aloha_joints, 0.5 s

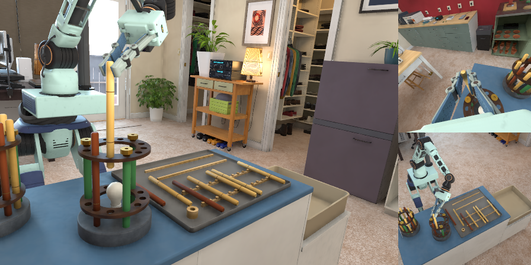R joints -19 31 -11 87 -58 56 -79, 677 -93 1102, 42 -70 -57, -86 -51 0, 15. Torso joints 326. Base. Camera 1232 -363 1131, -71 66 -25, 67 74 7
[-0.328, 0.542, -0.189, 1.512, -1.017, 0.978, -1.375, 0.11, 0.326, 0.000, 0.000, 0.000]

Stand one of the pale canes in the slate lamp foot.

[-0.355, 0.668, -0.225, 1.597, -1.108, 0.865, -1.158, 0.00, 0.326, 0.000, 0.000, 0.000]
